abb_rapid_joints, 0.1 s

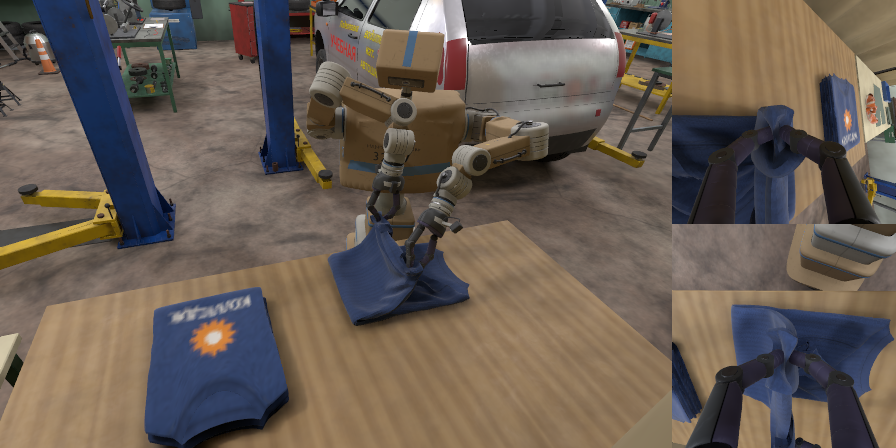R joints 136 -1 -112 99 -70 35 81, 370 -91 942, 9 -12 -99, -26 95 -14, 1, tips 0 -6 143, 0 11 143. L joints 109 8 -102 83 -44 -13 -79, 567 -31 941, 57 -47 -67, 20 -71 67, 3, tips 0 2 144, 0 -17 144. Torso joints 388. Base. Camera 1272 -231 1574, -81 1 -59, 0 100 2
T_ROB_R: MoveAbsJ [136.0,-1.3,-112.1,98.7,-69.6,34.6,80.8], vmax, fine, tool0;
T_ROB_R: g_MoveTo 1.1;
T_ROB_R: Set_thumb [0.0,-6.4,143.3];
T_ROB_R: Set_index [0.0,11.3,143.4];
T_ROB_L: MoveAbsJ [108.9,8.3,-102.1,83.2,-43.8,-12.7,-78.9], vmax, fine, tool0;
T_ROB_L: g_MoveTo 2.6;
T_ROB_L: Set_thumb [0.0,2.2,143.9];
T_ROB_L: Set_index [0.0,-17.0,143.8];
Set_torso [388.3];
Set_base [0.0,0.0,0.0];

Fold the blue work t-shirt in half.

T_ROB_R: MoveAbsJ [136.0,-1.2,-112.1,98.7,-69.6,34.6,80.7], vmax, fine, tool0;
T_ROB_R: g_MoveTo 0.0;
T_ROB_R: Set_thumb [0.0,16.6,129.3];
T_ROB_R: Set_index [0.0,-21.6,123.0];
T_ROB_L: MoveAbsJ [108.9,8.2,-102.1,83.1,-43.8,-12.7,-78.9], vmax, fine, tool0;
T_ROB_L: g_MoveTo 0.0;
T_ROB_L: Set_thumb [0.0,-22.0,127.7];
T_ROB_L: Set_index [0.0,17.2,124.8];
Set_base [-1.8,8.3,0.0];
